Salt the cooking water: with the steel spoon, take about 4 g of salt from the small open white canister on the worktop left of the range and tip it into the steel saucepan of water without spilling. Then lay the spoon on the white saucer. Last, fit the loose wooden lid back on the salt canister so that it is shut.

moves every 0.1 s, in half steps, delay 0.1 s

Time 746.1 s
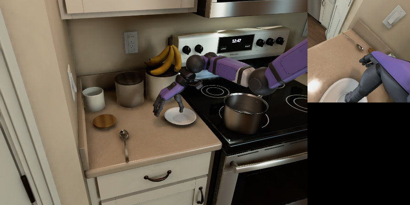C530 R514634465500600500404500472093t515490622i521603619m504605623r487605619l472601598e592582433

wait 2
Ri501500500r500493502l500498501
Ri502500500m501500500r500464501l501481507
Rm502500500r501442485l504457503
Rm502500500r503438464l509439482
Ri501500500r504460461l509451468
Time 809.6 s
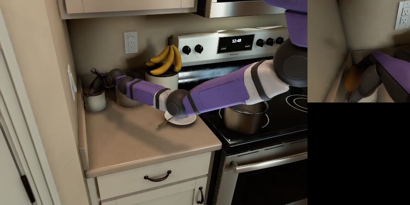C530 R421626506429570511503488599088t516492622i521587623m504604623r488606619l471604597e520595418

Rm500481501r501495502
hold
R500498500
Rr501492502
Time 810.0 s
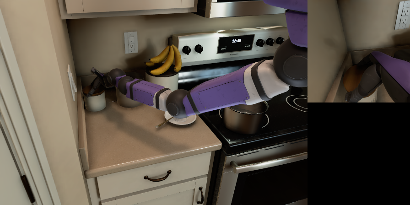C530 R421625506429570511503488599088t515492622i521587623m504604622r488607619l471604597e519595418

R500496500
R500496500m501480501r501493502
R500496500i500497501r501495502
hold
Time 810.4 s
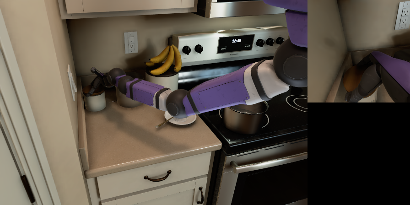C530 R421625506429570511503488599088t515492622i521587623m504603623r488605619l471604597e519595418

hold
hold
R500494500
R500488500
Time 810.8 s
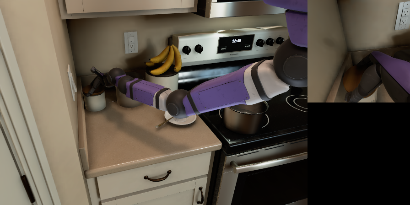C530 R421625506429570511503488599087t515492622i521585623m504603623r488606619l471604597e519595418

R500484500
R500482500
R500484500
R500486500
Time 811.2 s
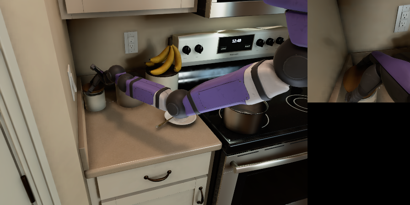C530 R421621506429570511503488599087t515492622i521585623m504603623r488606619l471604597e519595418

R500492500
hold
hold
hold
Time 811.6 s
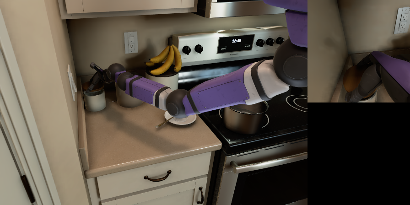C530 R421620506429570511503488599087t515492622i521585623m504603623r488606619l471604597e519595418

hold
hold
hold
R500506500r501495501
